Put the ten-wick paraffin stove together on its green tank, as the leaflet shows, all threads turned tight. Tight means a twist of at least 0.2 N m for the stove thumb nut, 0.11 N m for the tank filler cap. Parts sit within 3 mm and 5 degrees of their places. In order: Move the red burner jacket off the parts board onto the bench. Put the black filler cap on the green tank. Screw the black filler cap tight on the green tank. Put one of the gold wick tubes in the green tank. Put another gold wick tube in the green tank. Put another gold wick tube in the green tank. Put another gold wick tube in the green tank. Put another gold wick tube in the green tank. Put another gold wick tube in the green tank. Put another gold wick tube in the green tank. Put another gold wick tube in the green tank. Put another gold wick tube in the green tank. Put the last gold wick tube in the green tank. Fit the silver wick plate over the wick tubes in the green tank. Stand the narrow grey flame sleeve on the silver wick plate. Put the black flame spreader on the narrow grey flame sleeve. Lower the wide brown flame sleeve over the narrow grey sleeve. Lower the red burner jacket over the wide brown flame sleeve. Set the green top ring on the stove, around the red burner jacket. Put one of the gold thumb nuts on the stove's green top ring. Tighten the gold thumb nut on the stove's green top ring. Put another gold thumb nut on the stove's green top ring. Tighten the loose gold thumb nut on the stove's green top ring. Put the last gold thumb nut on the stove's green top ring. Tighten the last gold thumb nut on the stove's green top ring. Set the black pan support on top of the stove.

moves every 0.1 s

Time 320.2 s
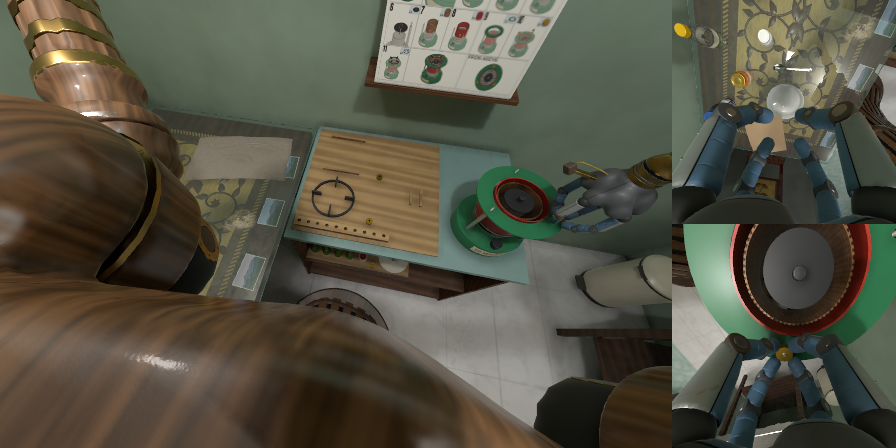C565 R662642320500600500599500514023t500479679i522500679m501521679r479500679e673548218 L328586292499600500569500572050t500535679i535500678m500466679r465500679e404523362

R500499499500514500500t500501500i498500499m499498499r502500499
Rt500510494i484502491m499484491r515499491
Rt500518489i472502483m500473483r526498483
Rt500521487i468502480m500469480r530498480
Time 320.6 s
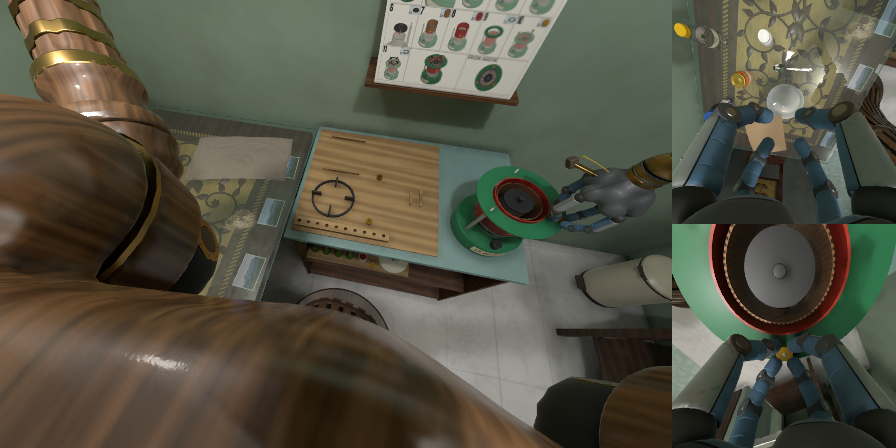C565 R662642320500600500600500502020t500480678i521499679m500519678r482501678e673548219 L328587292499600500569500572050t500535679i535500678m500466679r465500679e403523362

Rt500523485i465502476m500467477r532498477
Ri465503476m501467477
Ri465504476r532497478
hold
Rm502467477r531496478
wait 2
R500498500500510500500
R500498500500524500500
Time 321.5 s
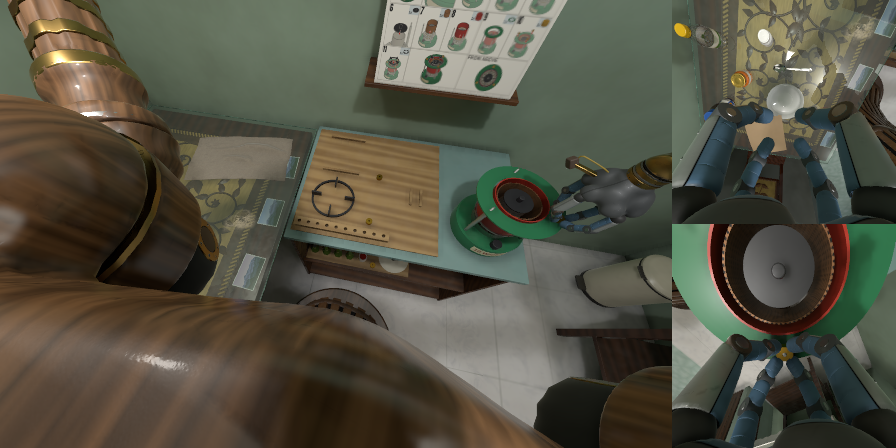C565 R662642319500600500600500501018t500481678i521498678m500519678r483502678e673548219 L328587292499600500569500572050t500535679i535500678m500466679r465500679e403523362

R500498500500523500500i465506476m502467478r531494479e500498502
hold
hold
Ri465508476m498468478r531491479
hold
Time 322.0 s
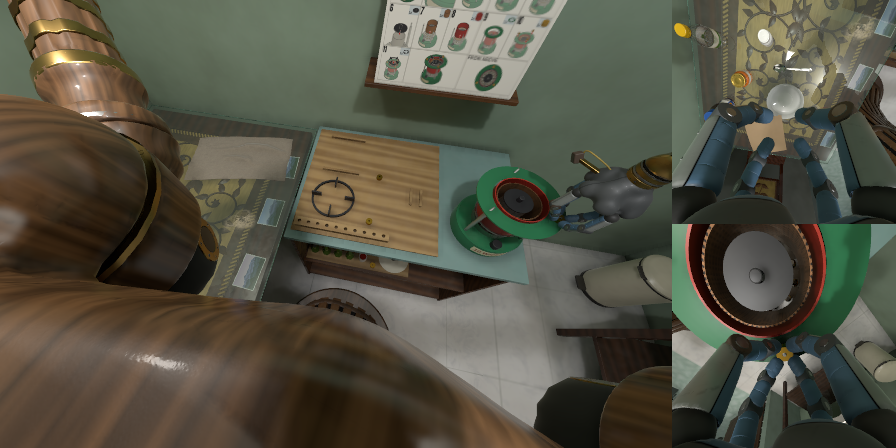C565 R662642319500600499597500477018t500481678i520497678m503519678r483503678e672547219 L328587292499600500569500572050t500535679i535500678m500466679r465500679e403523362

hold
R500499500500510499500i465509475m497467477r531491478
R500499500500518499500
R501499500501514500500
